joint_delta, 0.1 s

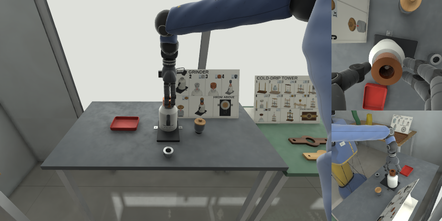R joints 125 31 -124 93 -74 28 -23, 832 -232 187, 1 1 -100, -98 18 -1, 63, tips 0 -43 177, 15 42 178, -15 42 178. Torso joints 506. Base. Camera 142 -29 582, 81 -22 -54, -27 -96 0

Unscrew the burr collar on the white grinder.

R485506528497474484740501t500500500i500501500m500500500 B500500500
